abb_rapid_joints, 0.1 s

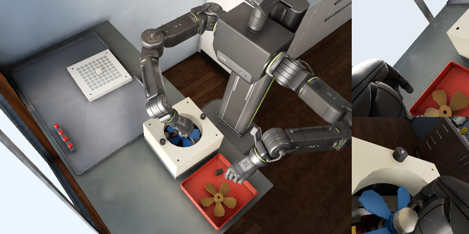R joints 91 11 -94 71 128 -76 -76, 480 60 121, -1 0 -100, -64 77 1, 26, tips 13 13 105, 13 66 106, 6 37 63, -8 34 55, -18 33 50. L joints 131 77 -122 113 88 -59 23, 502 328 207, 0 0 -100, -97 25 0, 24, tips 12 -14 104, 12 -65 105, 6 -37 62, -8 -34 55, -18 -33 50. Torso joints 625. Base. Camera 920 417 1138, -39 -36 -85, -73 68 5
T_ROB_R: MoveAbsJ [91.3,11.5,-93.5,70.8,128.4,-76.3,-75.7], vmax, fine, tool0;
T_ROB_R: g_MoveTo 26.0;
T_ROB_R: Set_thumb [12.6,12.7,104.6];
T_ROB_R: Set_index [13.0,66.0,105.7];
T_ROB_R: Set_middle [5.6,36.6,62.5];
T_ROB_R: Set_ring [-8.5,33.9,55.4];
T_ROB_R: Set_little [-18.0,32.8,50.0];
T_ROB_L: MoveAbsJ [131.0,76.6,-121.6,112.8,87.8,-59.5,22.6], vmax, fine, tool0;
T_ROB_L: g_MoveTo 24.0;
T_ROB_L: Set_thumb [12.4,-14.0,104.3];
T_ROB_L: Set_index [12.4,-64.6,105.3];
T_ROB_L: Set_middle [5.6,-36.6,61.8];
T_ROB_L: Set_ring [-7.9,-34.1,55.0];
T_ROB_L: Set_little [-17.6,-33.2,50.0];
Set_torso [625.2];
Set_base [0.0,0.0,0.0];

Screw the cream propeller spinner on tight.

T_ROB_R: MoveAbsJ [91.4,11.4,-93.6,70.9,128.2,-76.2,-75.5], vmax, fine, tool0;
T_ROB_R: g_MoveTo 20.8;
T_ROB_R: Set_thumb [12.6,17.7,104.6];
T_ROB_R: Set_index [13.0,61.0,105.7];
T_ROB_R: Set_middle [5.6,36.6,62.6];
T_ROB_R: Set_ring [-8.5,34.3,55.6];
T_ROB_R: Set_little [-17.8,32.8,50.1];
T_ROB_L: MoveAbsJ [131.0,76.6,-121.6,112.7,87.8,-59.4,22.5], vmax, fine, tool0;
T_ROB_L: g_MoveTo 24.5;
T_ROB_L: Set_thumb [12.5,-13.5,104.3];
T_ROB_L: Set_index [12.5,-65.2,105.3];
T_ROB_L: Set_middle [5.6,-36.6,61.9];
T_ROB_L: Set_ring [-8.0,-34.0,55.1];
T_ROB_L: Set_little [-17.4,-33.2,50.1];
Set_base [-0.1,0.1,0.0];
